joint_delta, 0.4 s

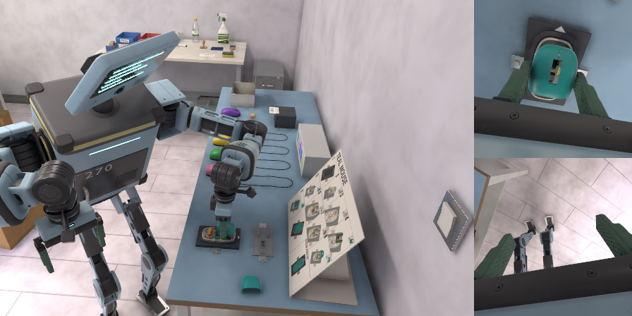R joints 135 51 -88 109 -74 101 -120, 464 -249 1052, 0 0 -100, 0 -100 0, 110. L joints 103 43 -77 109 81 -96 110, 481 192 881, 0 0 -100, 70 -71 0, 58. Torso joints 391. Base. Camera 1123 -361 1699, -61 57 -54, 66 75 3

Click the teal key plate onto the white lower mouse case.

L482505497496490518491496 B500500500
